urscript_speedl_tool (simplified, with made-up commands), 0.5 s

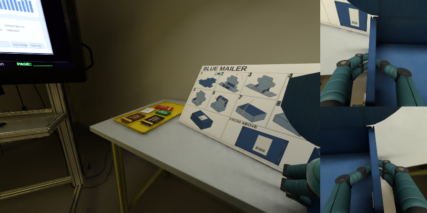R 442 200 -4, 47 76 45, 74 -6 -67, 3, tips 0 -12 143, 12 8 146, -12 8 146. L 251 198 143, 38 76 52, 77 5 -64, 4, tips 0 10 142, 12 -12 145, -12 -11 145. Base. Head 46 17. Camera 1071, 0 30 96, 100 0 0

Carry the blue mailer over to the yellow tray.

right: speedl(in_tool([0.000, 0.000, 0.000, 0.00, 0.00, 0.00]), a=5)
right: rq_move(255)
right: set_thumb([0.000, 0.000, 0.000])
right: set_index([0.000, 0.000, 0.000])
right: set_middle([0.000, 0.000, 0.000])
left: speedl(in_tool([0.000, 0.000, 0.000, 0.00, 0.00, 0.00]), a=5)
left: rq_move(254)
left: set_thumb([0.000, 0.000, 0.000])
left: set_index([0.000, 0.000, 0.000])
left: set_middle([0.000, 0.000, 0.000])
set_base([-0.033, 0.086, -0.051])
set_head([0.00, 0.00])
